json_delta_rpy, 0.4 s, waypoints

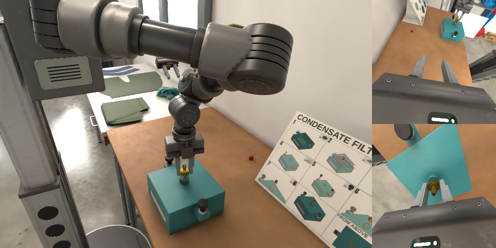R 317 -274 962, 0 0 -100, 98 -20 0, 29. L 488 240 1100, -2 -85 -53, -100 1 1, 40. Base. Camera 81 -813 1454, 36 80 -48, 91 -41 0

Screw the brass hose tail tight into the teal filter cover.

{"right": {"position": {"x": 0.0, "y": 0.8, "z": -5.8}, "rotation": {"roll": 0.0, "pitch": 0.0, "yaw": -0.5}, "grip": 0.00}, "left": {"position": {"x": -0.1, "y": 0.3, "z": 0.0}}, "base": {"forward": -0.1, "left": 0.0, "turn_left": 0.0}}
